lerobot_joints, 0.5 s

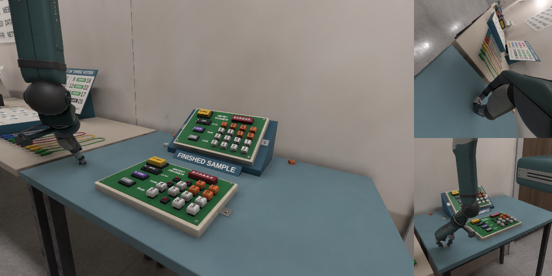R joints -49 76 106 -46 -33, 389 365 16, 37 -9 -93, 26 96 1, 6, tips 15 32 124, 15 62 125, 6 44 73. Torso joints 842. Base. Camera 102 -249 272, 82 50 -29, 53 -85 5
{"j1.pos": -48.6, "j2.pos": 76.5, "j3.pos": 106.3, "j4.pos": -45.7, "j5.pos": -33.4, "grip.pos": 6, "thumb_x.pos": 15.0, "thumb_y.pos": 32.2, "thumb_z.pos": 124.4, "index_x.pos": 15.2, "index_y.pos": 62.4, "index_z.pos": 125.4, "middle_x.pos": 6.4, "middle_y.pos": 43.6, "middle_z.pos": 73.3, "t1.pos": 842.2, "forward.pos": 0.0, "left.pos": 0.0, "turn_left.pos": 0.0}

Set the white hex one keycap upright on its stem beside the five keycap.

{"j1.pos": -50.5, "j2.pos": 82.5, "j3.pos": 107.4, "j4.pos": -64.4, "j5.pos": -57.0, "grip.pos": 4, "thumb_x.pos": 15.0, "thumb_y.pos": 32.9, "thumb_z.pos": 124.3, "index_x.pos": 15.3, "index_y.pos": 61.3, "index_z.pos": 125.3, "middle_x.pos": 6.3, "middle_y.pos": 43.5, "middle_z.pos": 73.0, "t1.pos": 842.3, "forward.pos": 0.2, "left.pos": 0.0, "turn_left.pos": 0.0}
